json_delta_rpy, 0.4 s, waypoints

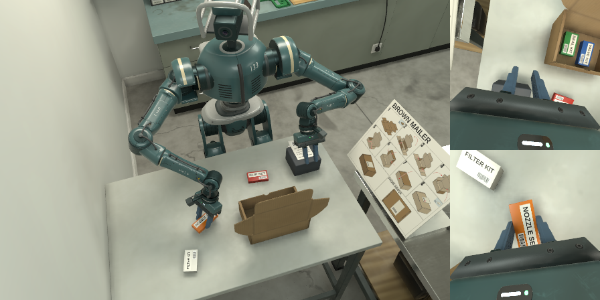R 496 -275 44, 19 -33 -93, -86 -51 1, 44. L 420 201 158, 44 0 -90, 1 -100 0, 28. Base. Camera 1217 -277 1284, -64 11 -76, 25 96 -8

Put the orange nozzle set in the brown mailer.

{"right": {"position": {"x": -2.0, "y": 46.0, "z": 50.0}, "rotation": {"roll": 1.0, "pitch": 0.8, "yaw": 11.7}, "grip": 0.37}, "left": {"position": {"x": -0.2, "y": 0.0, "z": 0.1}}, "base": {"forward": 0.1, "left": 0.1, "turn_left": 0.0}}
